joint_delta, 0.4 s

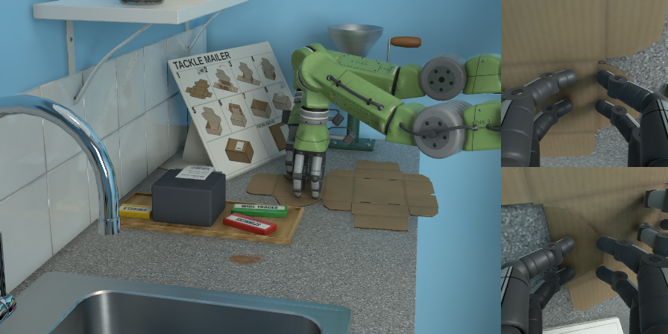R joints -1 36 32 29 159 124 42, 643 -87 25, -6 38 -92, -15 91 38, 21, tips 18 -17 146, 18 20 147, -18 20 147, -18 -19 147. L joints -20 21 41 46 129 134 70, 586 16 19, 4 0 -100, -17 99 0, 19, tips 19 19 147, 18 -16 147, -18 -20 147, -18 21 147. Torso joints 738. Base. Camera 121 1423 532, 37 -88 -30, -92 -40 1

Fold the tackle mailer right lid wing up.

R528425544560497509566510t500490503i500500500m500499500r500497500 L489541461475536450453499t499498500i500499501m500500500r500500500 B500500500
